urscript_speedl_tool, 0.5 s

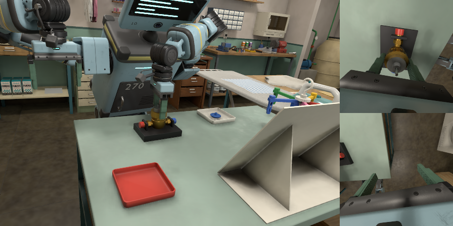R -317 221 706, 0 100 0, -84 0 -55, 110. L -7 328 814, 0 100 0, -37 0 93, 58. Base. Camera 411, 4 37 93, 100 -10 0

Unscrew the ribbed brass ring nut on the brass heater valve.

speedl(in_tool([0.000, 0.000, 0.000, 0.00, 0.00, 0.00]), a=5) # right
rq_move(0) # right
speedl(in_tool([0.000, 0.000, 0.000, 0.00, 0.00, 0.01]), a=5) # left
rq_move(86) # left
set_base([0.000, 0.000, 0.000])
